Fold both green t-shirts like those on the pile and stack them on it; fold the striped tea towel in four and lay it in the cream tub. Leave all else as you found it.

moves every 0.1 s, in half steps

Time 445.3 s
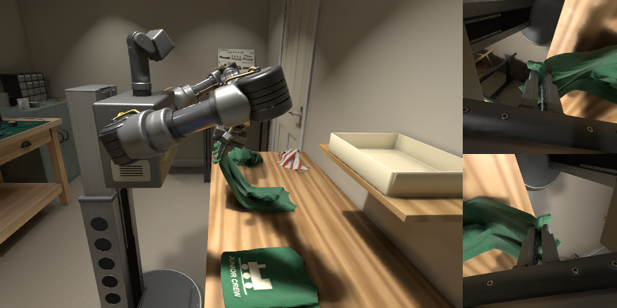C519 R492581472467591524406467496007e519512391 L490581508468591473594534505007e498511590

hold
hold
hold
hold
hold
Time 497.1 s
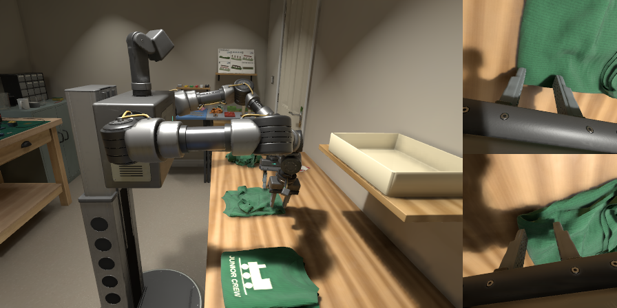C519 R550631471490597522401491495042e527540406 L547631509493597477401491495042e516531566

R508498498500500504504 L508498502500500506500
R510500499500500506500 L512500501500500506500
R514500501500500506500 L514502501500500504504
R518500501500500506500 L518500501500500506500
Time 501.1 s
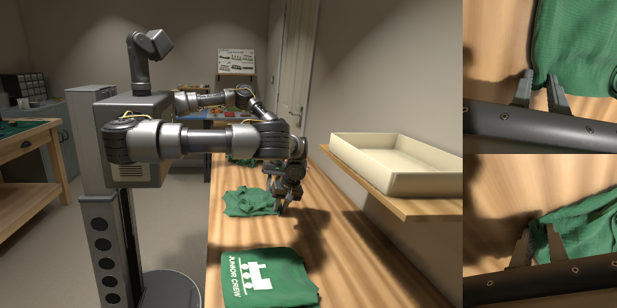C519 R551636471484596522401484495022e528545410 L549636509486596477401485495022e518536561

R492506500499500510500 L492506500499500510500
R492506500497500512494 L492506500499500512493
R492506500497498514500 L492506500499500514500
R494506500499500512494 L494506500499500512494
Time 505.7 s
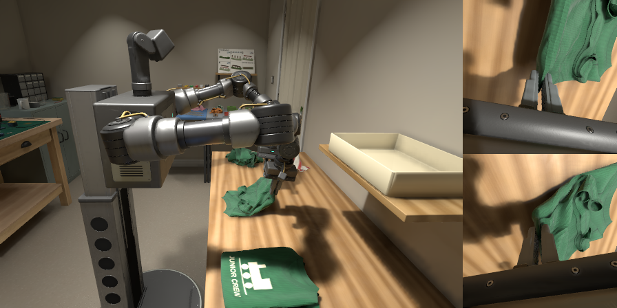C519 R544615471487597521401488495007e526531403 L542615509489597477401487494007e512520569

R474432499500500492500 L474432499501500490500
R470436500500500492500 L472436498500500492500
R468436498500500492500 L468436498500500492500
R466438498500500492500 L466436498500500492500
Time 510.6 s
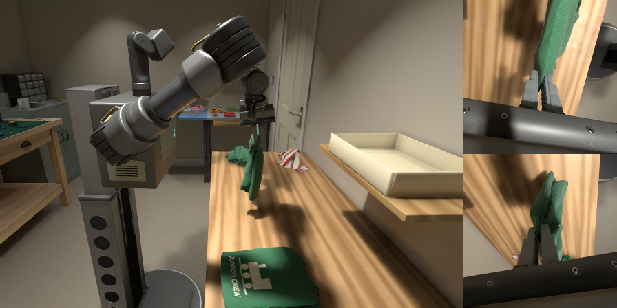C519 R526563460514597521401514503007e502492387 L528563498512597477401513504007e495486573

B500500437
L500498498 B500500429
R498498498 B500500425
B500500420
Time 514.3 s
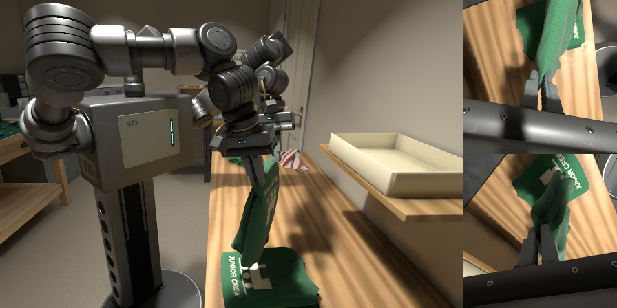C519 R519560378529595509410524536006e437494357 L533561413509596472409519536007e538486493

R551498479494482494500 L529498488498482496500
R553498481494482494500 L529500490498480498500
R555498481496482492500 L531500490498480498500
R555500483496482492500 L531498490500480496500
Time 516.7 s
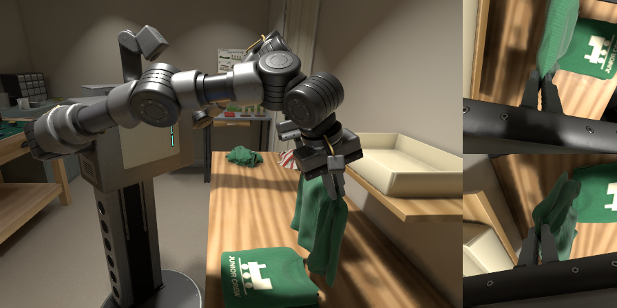C519 R557560367540590518410542491006e465514383 L553560405527594479404526491007e535487481

hold
hold
hold
hold
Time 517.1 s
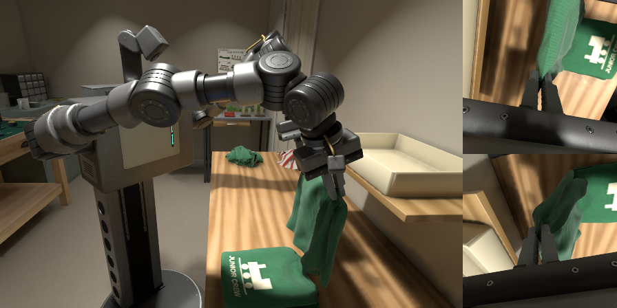C519 R557560367540590518410542491006e465514383 L553560405527594479404526491007e535487481

hold
hold
hold
hold
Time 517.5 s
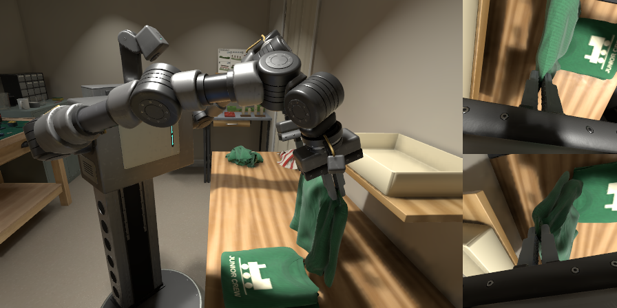C519 R557560367540590518410542491006e465514383 L553560405527594479404526491007e535487481

hold
hold
hold
hold
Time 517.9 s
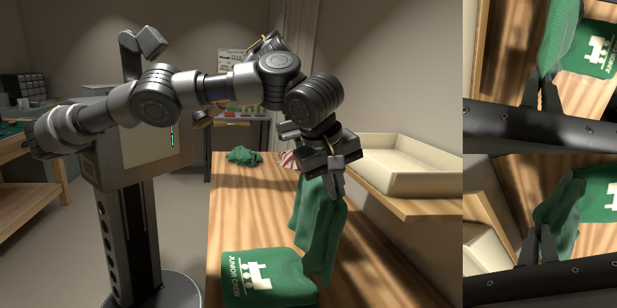C519 R557560367540590518410542491006e465514383 L553560405527594479404526491007e535487481

hold
hold
hold
hold
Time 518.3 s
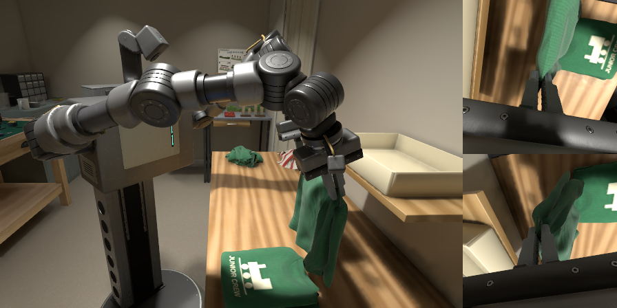C519 R557560367540590518410542491006e465514383 L553560405527594479404526491007e535487481

hold
hold
hold
R516512501500500494500 L516512501502498498500
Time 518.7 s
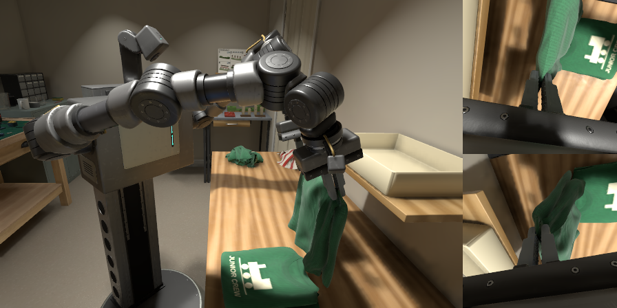C519 R557560367540590518410542491006e465514383 L553560405527594479404526491007e535487481

R532526502501500490500 L532526502502498496500
R540538502501500486500 L540536500
R536538500501500486500 L534538500500500494500
R524534499501500486500 L524534501500500494500
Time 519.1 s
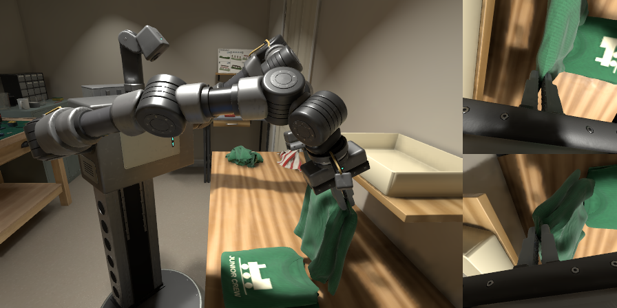C519 R564567368547586518413549491006e467519382 L560567405530593481405529491007e537490479

R512530499501500488500 L508530500500500494500
R498530500 L498530500500500496500
R492530498500500498500 L490530499500500496500
R486530497500500502500 L486532499
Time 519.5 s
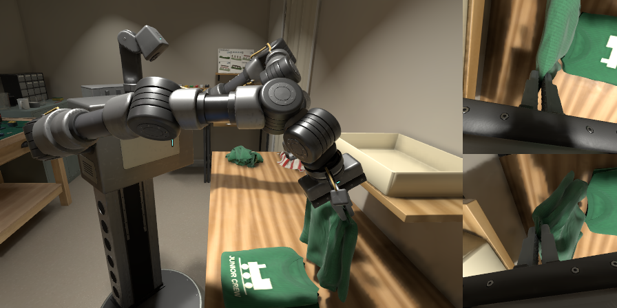C519 R564573367550584518415553491006e465520376 L559572405533593481406532491007e539493478

R482530499 L482532499
R478530499500500502500 L478530497500500498500
R474528497 L474526497
R472528496502498502500 L470526496
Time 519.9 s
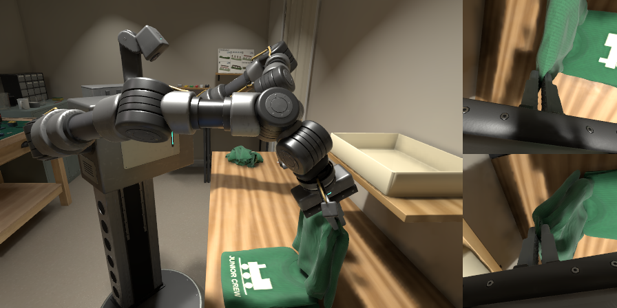C519 R560578367550585518415552491006e462520370 L556578405534592481406532491007e539495476

R468528496502498504500 L470528498500500498500
R466528498 L466528496
R462526496 L464526496
R456524494500500502500 L458526496e487500475
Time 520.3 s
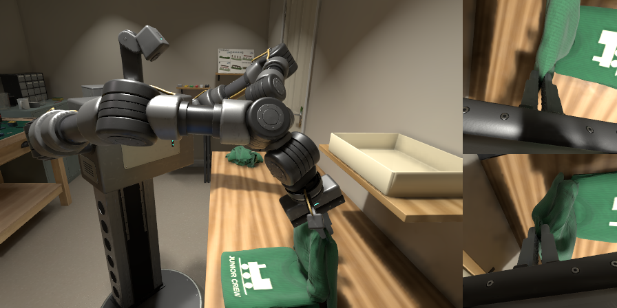C519 R553584366548586519414550491006e457520362 L549583404534592481406533491007e539497473

R456524494502498504500 L458524496500500498500e487500475
R470516496 L470516498
hold
hold
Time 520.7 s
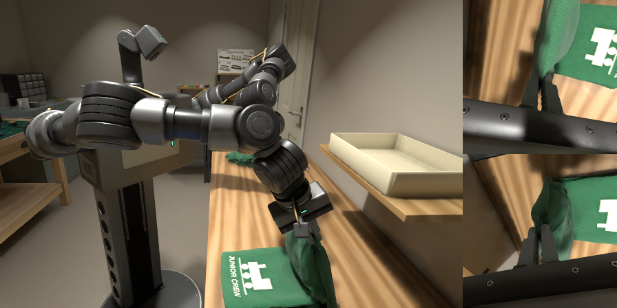C519 R548586365546586520413549491006e453520356 L544586403535592481406534491007e537497469

hold
hold
R498498500
hold
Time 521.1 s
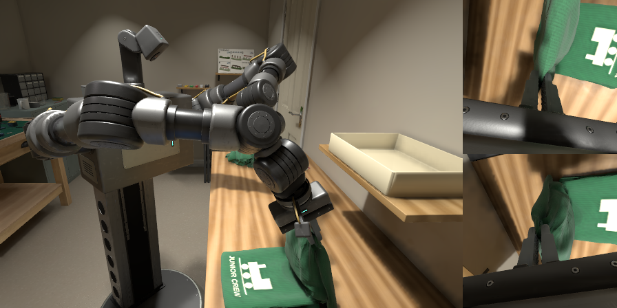C519 R549586366546586520413548491006e453520356 L544586404535592481406534491007e537497469

hold
hold
hold
hold
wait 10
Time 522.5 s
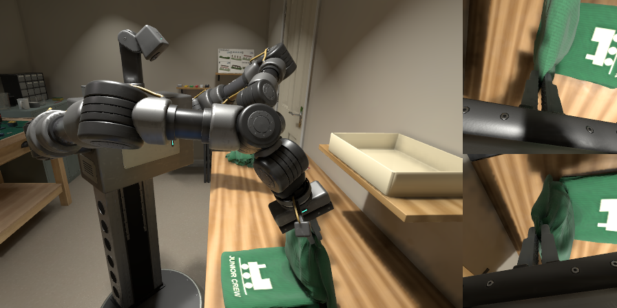C519 R549586366546586520413548491006e453520356 L545586404535592481406534491007e537497469

R486512499 L486510499
R474522499 L472522496500500498500
R464532496 L462532496498500496500
R462530496502500500500 L462532494
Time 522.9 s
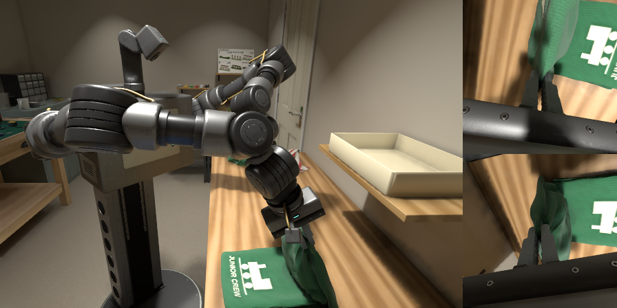C519 R544590365546586520413549491006e450521352 L540590403536591481407535491007e536499466

R462532496 L464532496
R464530498502500500500 L466532496500500498500
R464532498 L464530496498500496500
R464532498 L464530496
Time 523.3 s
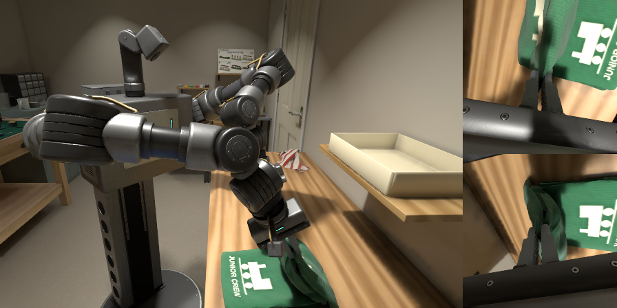C519 R538595365546586521413548492006e444523346 L534595402538590480407537491007e534501461

R462532496502500500500e472510472 L462530496
R464530496502498500500 L464532496498500498500
R464530496502498500500 L464532496498502496500
R464530496502498500500 L464532496498502496500
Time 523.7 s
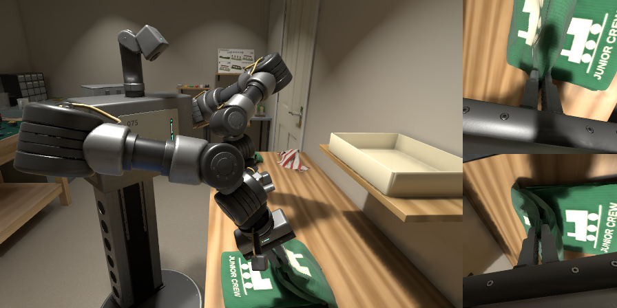C519 R531602364546586522413549491006e439526341 L527602402540589479408539491007e531505455

R462532496 L464530494498502496500
R464532496502500500500 L464530496498500496500
R464532496502498500500 L464532496498500496500
R464530496502498500500 L464532496
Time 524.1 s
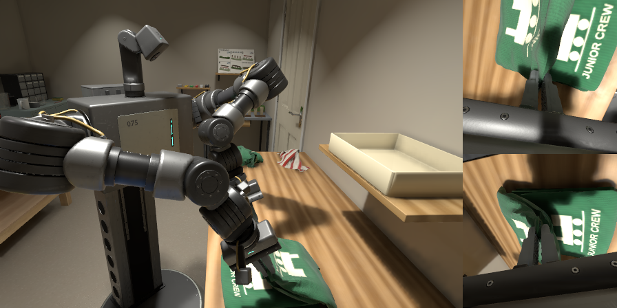C519 R524608363546586524413549492006e434529336 L520608401542588478409541491007e527508448

R464532496 L464530496498502496500
R466530496502498500500 L466528496
R478520497 L476518497
L490508499
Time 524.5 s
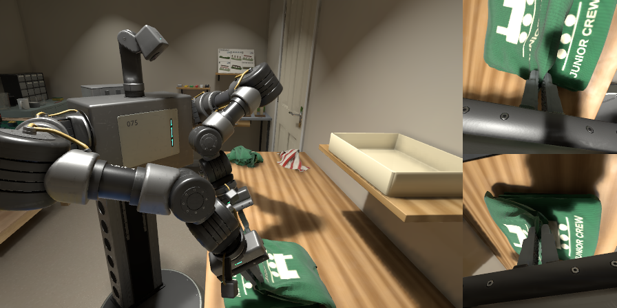C519 R519613362546585525413549491006e429533332 L514613400543587477410542491007e522512442

R498502502
hold
hold
hold
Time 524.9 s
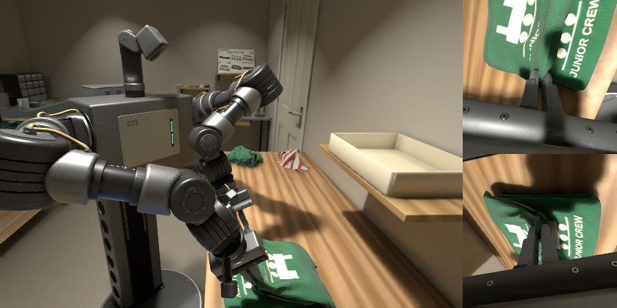C519 R519613363545586525413549491006e429533332 L515613400543587477410542491007e522512441

hold
hold
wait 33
R514476503 L514478503e505478516
R528454504498502500500 L528456504500498502500e516460535
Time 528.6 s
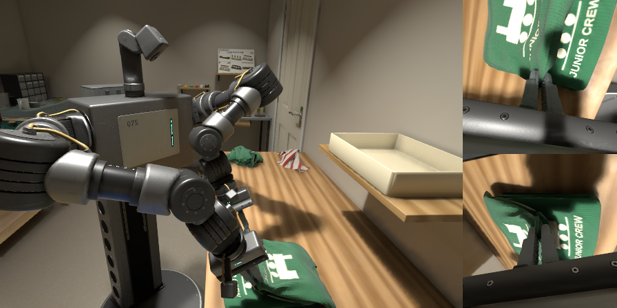C519 R519613363545586525413549491006e429532333 L515613400543587477410542491007e522512442

R540436506 L540438506
R540438506 L540438508502498504500
R540438506498500500500 L542438506502500504500
R540440502498502500500 L540440504502500504500
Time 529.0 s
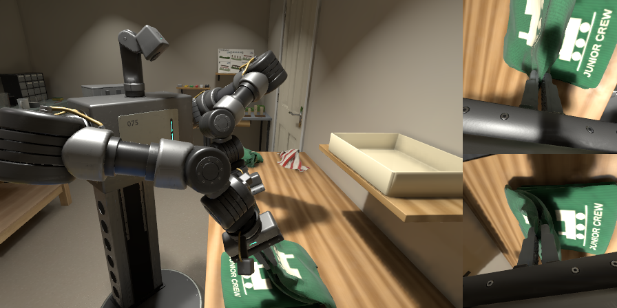C519 R526601364545586524413548492006e434526337 L523601401541589478409540491007e527503451

R540440504498502500500e530460534 L540440504502500504500
R540440504e530462536 L540440506502498504500
R542438506498500498500e530462538 L544438506
R544436504 L544438506
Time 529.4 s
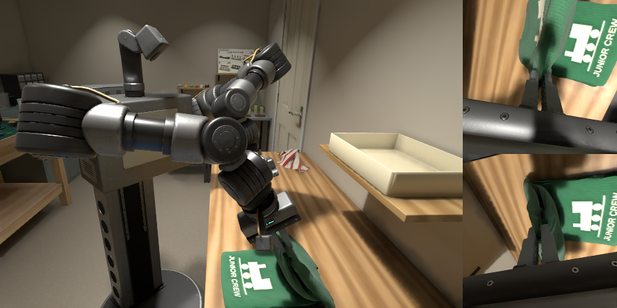C519 R533591364546586522413548492006e440519344 L529591402539590479408538491007e531497461

R544432504496502496500 L544432506
R544430504496502496500 L542430506502500500500
R544426506496502494500 L544426506
R546428507498500494500 L544428506502498500500
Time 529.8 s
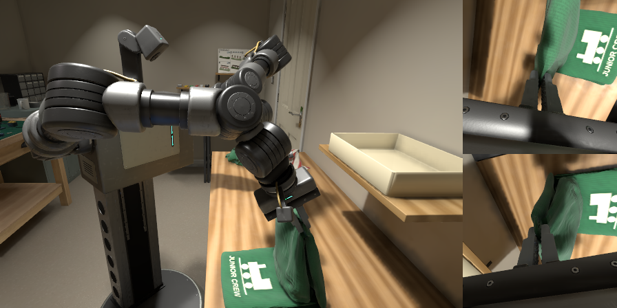C519 R542577365548585520414550492006e445513351 L538577403538590480408537491007e532491469

R546434505498500494500 L546434507
R548444505498502494500 L546442505e494474528
R548456505 L548456505
R550470505498502494500 L548470505500500498500
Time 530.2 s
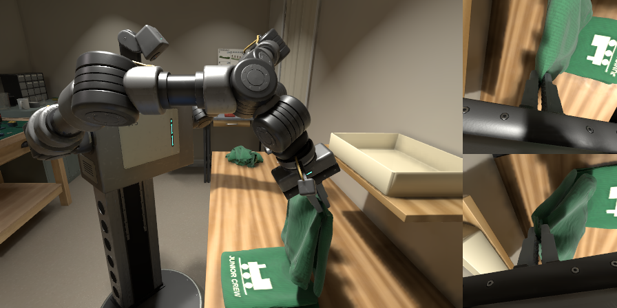C519 R551565366551584519416553492006e451509360 L547565404538590481408537491007e532486475

R552486505498500492500 L552486507502500496500
R558498505501500486500 L558498507502500492500
R562506505501500484500 L562506505500500492500
R562510503501500484500 L562512505500500492500
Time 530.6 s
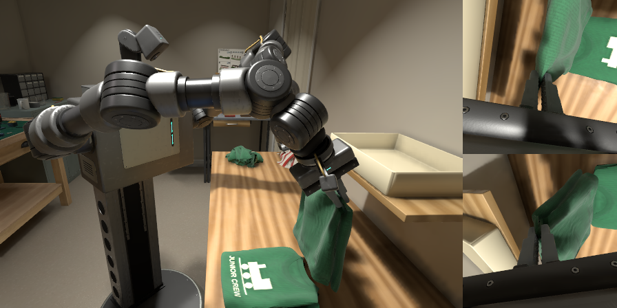C519 R561564367557580520419559492006e458513367 L557564405541589481409540491007e534488477

R558512505501500486500 L556512505500498492500
R550514505501500486500 L546514507500498492500
R532518504501500488500 L532514504498500492500
R518520499501502490500 L518518501
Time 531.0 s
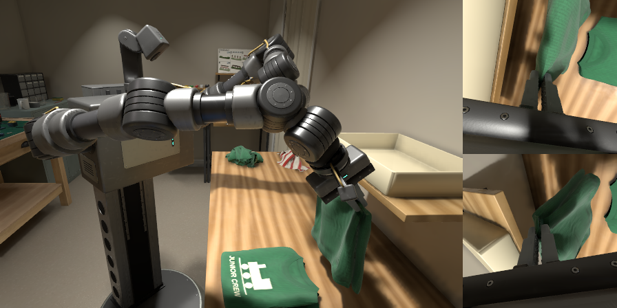C519 R571567368563575520424565493006e463520372 L567567406545587482411544491007e536490477

R508520498 L508522498
R504524500 L504526500
R504528500 L504528500
R504532502 L502532502
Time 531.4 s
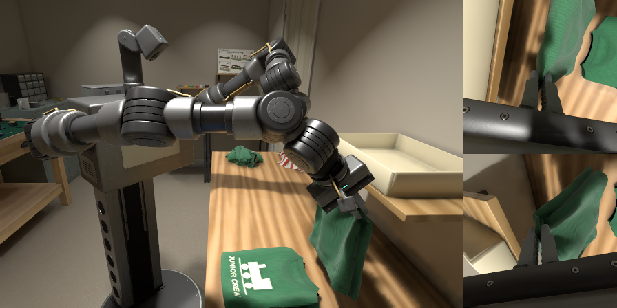C519 R572571368565574520426567493006e463523371 L568571406546587481411545491007e538493477

R504534500 L502534500
R500534500 L500534500
R500524500 L500524500
hold
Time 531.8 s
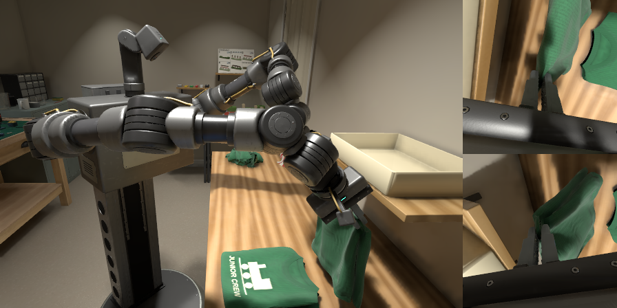C519 R573578368565574520426567493006e464527370 L569578406546587481411545491007e540496476

hold
hold
L498498500
hold
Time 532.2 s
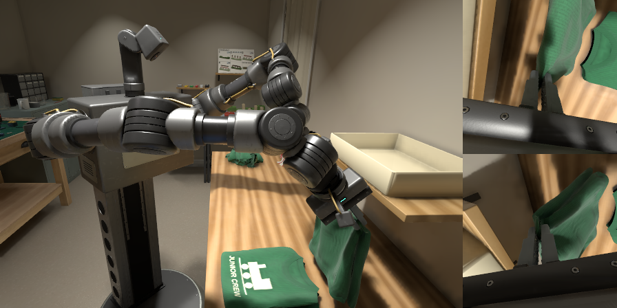C519 R573578368565574520426567493006e464527370 L568578406546587481411545491007e540497476

hold
L498498498
hold
hold
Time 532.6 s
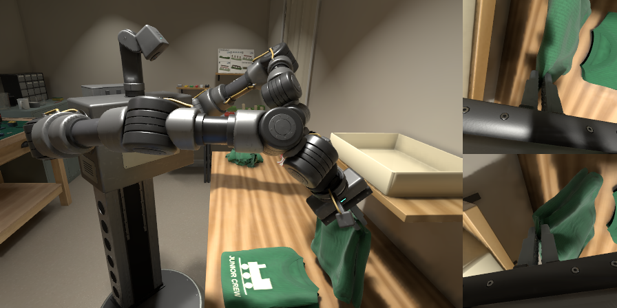C519 R573578368565574520426567493006e464527370 L568578406546587481411545491007e540497476

hold
hold
hold
hold
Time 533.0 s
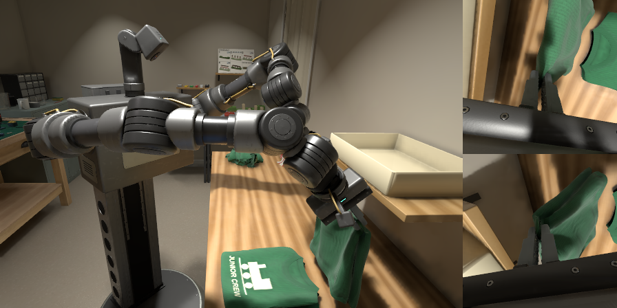C519 R573578368565574520426567493006e464527370 L568578406546587481411545491007e540497476

hold
hold
hold
hold
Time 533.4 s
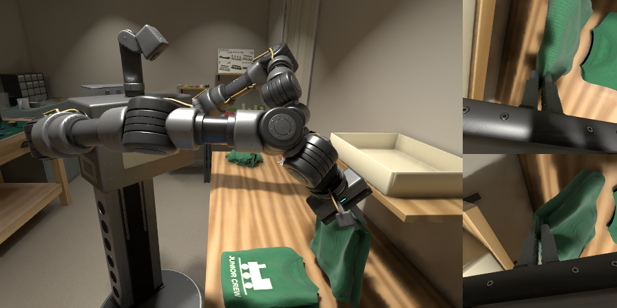C519 R573578368565574520426567493006e464527370 L568578406546587481411545491007e540497476

hold
hold
R486502499500498502500 L486504499502500500500
R472506496500498506500 L474508499502500502500
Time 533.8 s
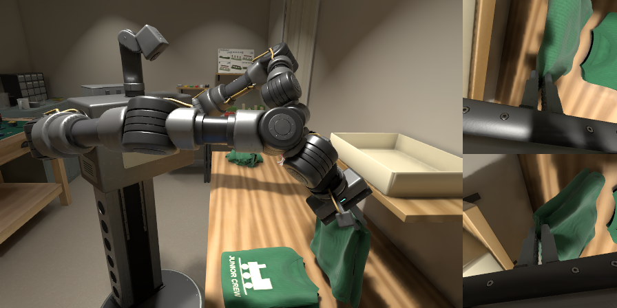C519 R572578368564574520426567493006e464527369 L568578406546587482411545491007e540497475

R462508494500498508500 L462510496
R458508496500500508500 L460510496500500504500
R456506498500500506500 L458510496500500504500e489494489
R456506498500498506500 L458510498500500504500
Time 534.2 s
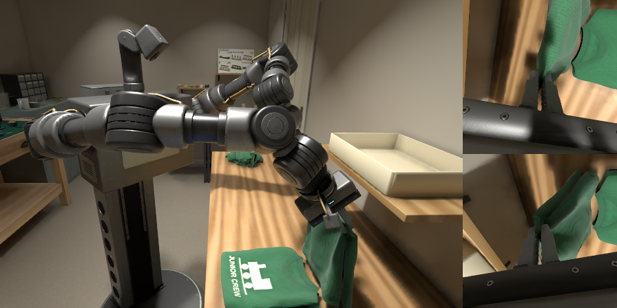C519 R566580367561577520423563493006e459524362 L562580405545588482410544491007e539496473

R452506495500498508500 L454506495
R450506495500498508500 L450506495500500502500
R446506495502498508500 L448506493
R446508495502498508500e464480466 L446506495500500502500
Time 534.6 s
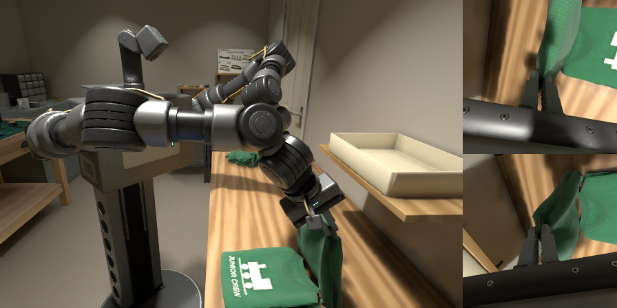C519 R556581366557580520420559492006e452521355 L552581404543588482410542491007e536495470

R446506493502500508500 L446506495
R446508495500500508500 L446506495500500502500
R446510495500500506500 L448510495
R448512495502498506500 L448514495
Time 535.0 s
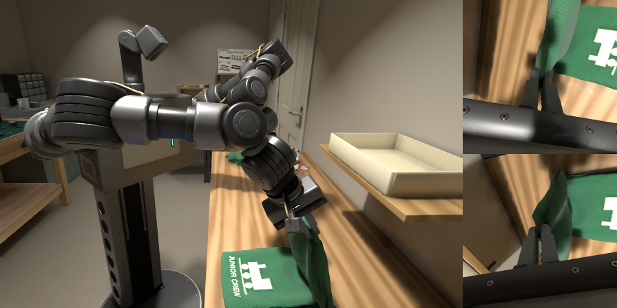C519 R546583365553582521417555492006e446518349 L542583403542589482409541491007e533494466

R452518493 L450518493
R454522495502498504500 L452522493
R454528495 L456528496498500500500
R454530495500498504500 L456530496
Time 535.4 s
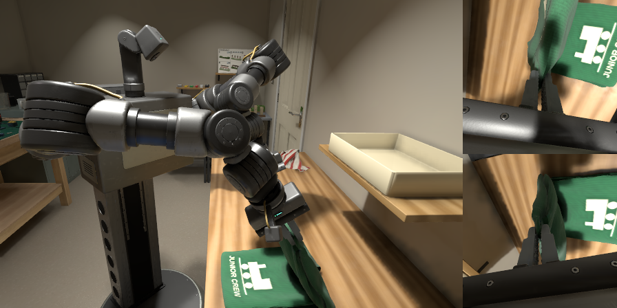C519 R537587364551583522416553492006e439519343 L533587402542589481409541491007e530496461

R456532496502498504500 L458532496
R458532496502498504500 L458532496498502500500
R460534494 L460534496
R462534494502498502500 L460534496
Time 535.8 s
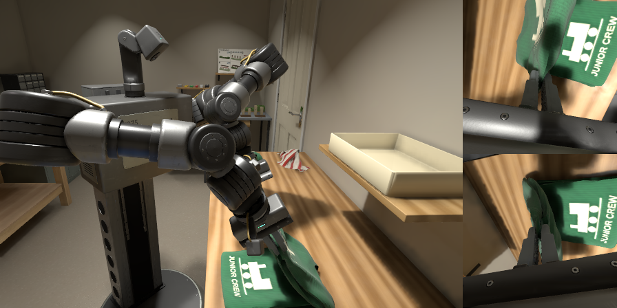C519 R530592363549584523415552491006e434522338 L526592401542589480409541491007e527499455

R462536496504498504500 L462536496498500498500e478516465
R464538496 L464536496496502498500e476516465
R466540496502498502500 L466540494496502498500
R468538496502498502500 L470538496496502498500
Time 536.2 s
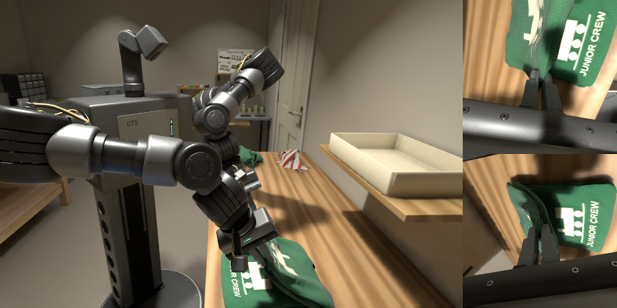C519 R522600363547585525414550491006e429526334 L518600400543588478410542491007e523502448

R480526497 L480528497
R490512499
hold
hold
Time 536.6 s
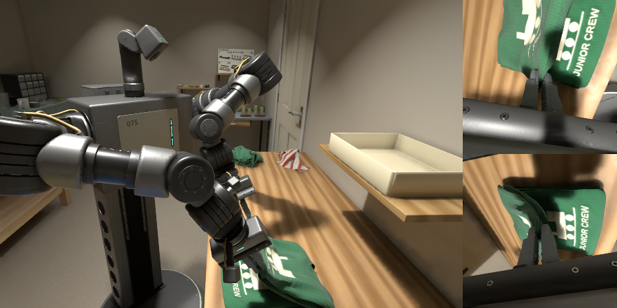C519 R520603362546585526414550491006e428528333 L516604400543587477410543492007e522505445

hold
hold
hold
hold
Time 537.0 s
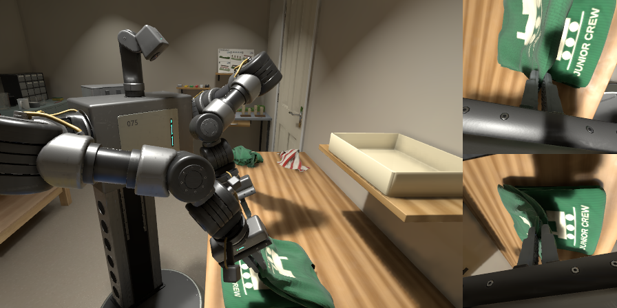C519 R520603362546585526414550491006e428528333 L516604400543587477410542491007e522505445

hold
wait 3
R492504500 L492502500
R484508499502500500500 L482506499
R476510497 L476508499498500498500
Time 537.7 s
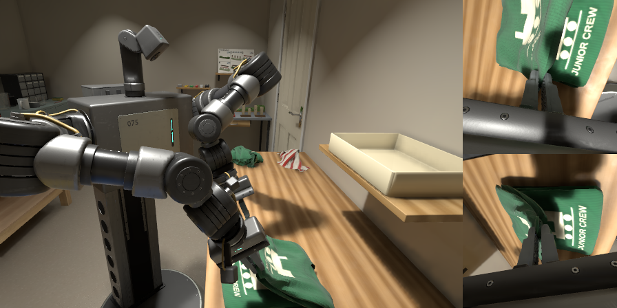C519 R518604362546585526414550492006e427528332 L514604400543587477410542491007e521505445

R474508497 L474510497
R476508497 L476508497
R478510499502498500500 L476510497498500500500
R478510499 L478508499498502498500
